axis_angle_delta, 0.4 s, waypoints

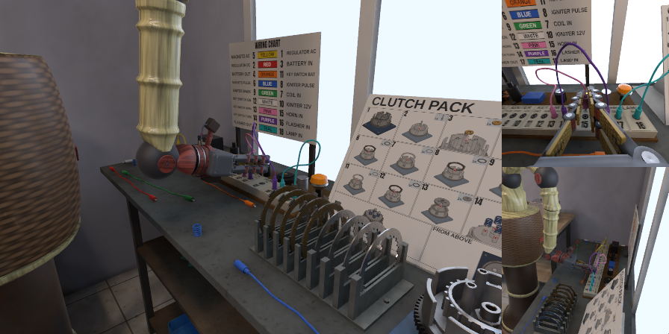R 589 -134 94, 97 4 -25, 4 -100 0, 11. Camera 104 -704 330, 59 74 -31, 78 -63 -3

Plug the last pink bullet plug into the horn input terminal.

position: 0.2 0.2 -0.1; rotation: -0.55 0.56 0.62 0.4; gripper: 0.0
